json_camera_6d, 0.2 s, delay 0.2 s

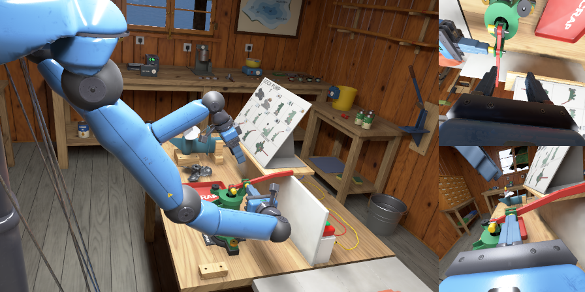R 107 153 1195, -30 -41 86, 95 -3 31, 0. L 66 33 1221, 39 78 49, -28 -41 87, 60. Base. Camera 1623, 11 -91 -40
{"right": {"position": [0.107, 0.153, 1.195], "rotation": [0.104, -0.911, -0.400, 0.949, -0.029, 0.313], "gripper": 0.000}, "left": {"position": [0.066, 0.033, 1.221], "rotation": [-0.879, 0.473, -0.060, -0.280, -0.411, 0.868], "gripper": 0.060}, "base": [0.000, 0.000, 0.000]}

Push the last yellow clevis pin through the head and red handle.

{"right": {"position": [0.112, 0.160, 1.179], "rotation": [0.111, -0.908, -0.404, 0.949, -0.024, 0.315], "gripper": 0.036}, "left": {"position": [0.066, 0.033, 1.221], "rotation": [-0.880, 0.471, -0.061, -0.280, -0.411, 0.868], "gripper": 0.060}, "base": [0.000, 0.000, 0.000]}
